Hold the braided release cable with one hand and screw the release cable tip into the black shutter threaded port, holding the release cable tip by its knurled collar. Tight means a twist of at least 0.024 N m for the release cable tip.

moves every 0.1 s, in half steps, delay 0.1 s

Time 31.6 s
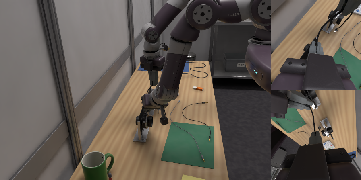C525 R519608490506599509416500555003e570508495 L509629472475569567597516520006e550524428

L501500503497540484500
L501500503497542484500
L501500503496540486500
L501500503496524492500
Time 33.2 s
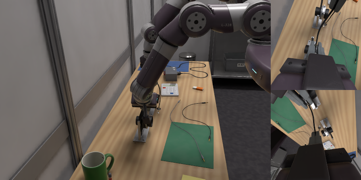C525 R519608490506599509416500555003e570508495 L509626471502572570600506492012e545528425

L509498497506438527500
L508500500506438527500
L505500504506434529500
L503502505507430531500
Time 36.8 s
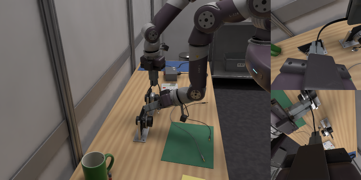C525 R519608490506599509416500555003e570508495 L508628471417548530550539578006e563532451

L499498502493550481500
L499498502493552481500
L499498502493550481500
L501498503493550481500
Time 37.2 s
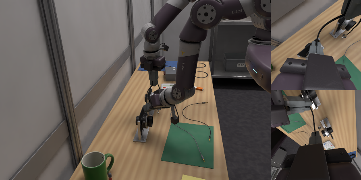C525 R519608490506599509416500555003e570508495 L509628472450563559586526545006e556525435

L501498503493550481500
L501498503493550481500
L501498503495550482500
L501496504497550482500
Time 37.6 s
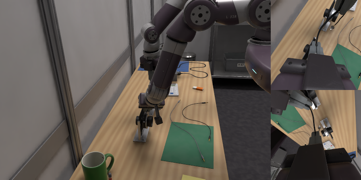C525 R519608490506599509416500555003e570508495 L509628472489572569599510506006e549524427

L501498503497544484500
L502498501498522493500
L502498501500504500500
hold
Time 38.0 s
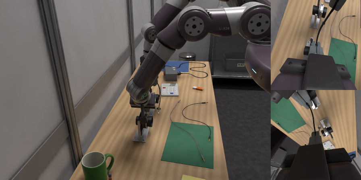C525 R519608490506599509416500555003e570507495 L510628472513573567598500481006e545531426

hold
hold
hold
hold
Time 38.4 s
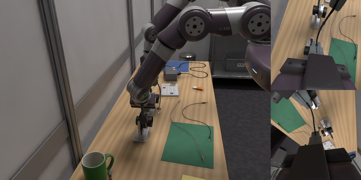C525 R519608490506599509416500555003e570508495 L510628472513573567598500481006e545531426

L502498501500500500510
L502498501500500500506
hold
hold
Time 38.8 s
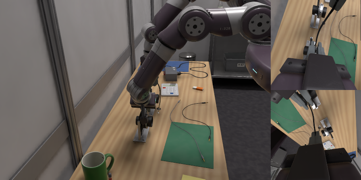C525 R519608490506599509416500555003e570508495 L510628471513573567598500481012e545531426

L501494498
L501486490
L503484490504486508500
L504488495508458521500
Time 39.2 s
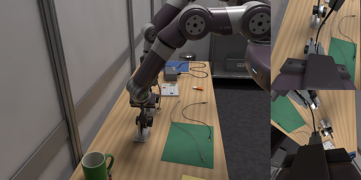C525 R519608490506599509416500555003e570508495 L509627470511573567598501482012e545530425

L505492497508438528500
L509496499506436527500
L509500499504436526500
L508502502506434529500
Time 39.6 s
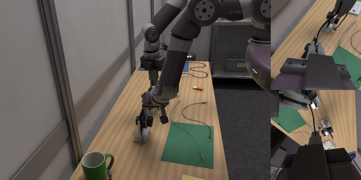C525 R519608490506599509416500555003e570508495 L510626470467567566594520526012e551521426

Re499502497 L505502506507430531500e553530573
L503502503506424533500
L503500503507420538500
L505500506508414540500
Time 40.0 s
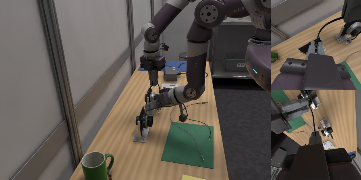C525 R519608490506599509416500555003e570508495 L511626470428555543566535566012e561526442

L504498508508408542500
L505500510509406545500
L506502508510410543500
L501502503510420536500
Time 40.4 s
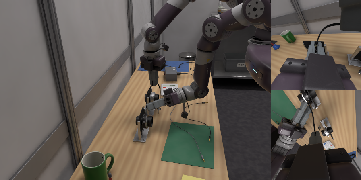C525 R519608490506599508416500555003e570508495 L510627471405522479489541591012e576544467

L496504499507442525500
L494504494
L494498492501494503500
L497496495
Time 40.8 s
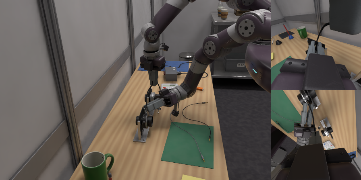C525 R519608490506599508416500555003e570508495 L509628471415510448454534582012e579562473

hold
hold
hold
hold
